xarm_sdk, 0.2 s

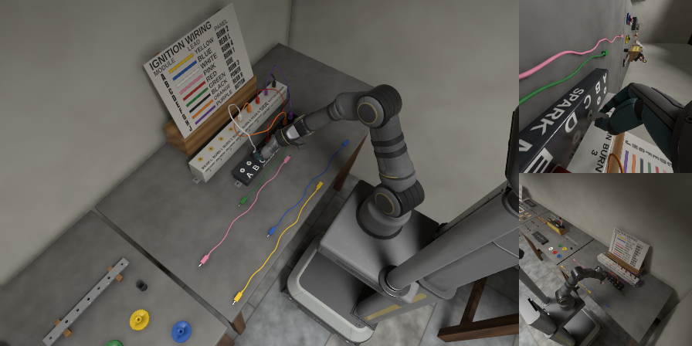R 538 21 918, 70 2 -71, -1 100 2, 1, tips 11 30 104, 13 49 105, 5 37 53. Base. Camera 136 560 1873, 31 -43 -85, -81 -59 1
arm.set_servo_cartesian([538.1, 20.7, 917.7, 178.4, 44.3, 179.2])
arm.set_gripper_position(8)
arm.move_thumb(11.3, 29.7, 103.8)
arm.move_index(13.3, 48.8, 104.9)
arm.move_middle(5.4, 37.3, 53.2)
base.move(0.0, 0.0, 0.0)

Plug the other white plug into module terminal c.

arm.set_servo_cartesian([538.4, 20.0, 914.0, 178.6, 44.0, 179.2])
arm.set_gripper_position(0)
arm.move_thumb(17.3, 52.7, 93.8)
arm.move_index(18.3, 26.5, 94.1)
arm.move_middle(5.4, 38.0, 52.4)
base.move(-0.1, -0.2, 0.0)
